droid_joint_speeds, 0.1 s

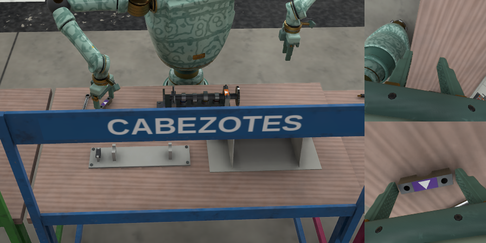R joints 70 105 -97 128 -126 71 -36, 244 -462 21, -1 0 -100, 69 -73 -1, 92. L joints 119 67 -109 124 -114 104 -83, 390 293 187, -1 -1 -100, 96 -28 0, 41. Torso joints 332. Base. Camera 1720 -679 1359, -66 25 -70, 35 94 1

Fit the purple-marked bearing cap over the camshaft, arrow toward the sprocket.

[0.00, -0.03, -0.01, -0.03, 0.01, -0.01, 0.00, 0.35, 0.00, 0.00, 0.00, 0.00, 0.00, 0.00, 0.00, 0.63, 0.000, 0.000, 0.000, 0.00]
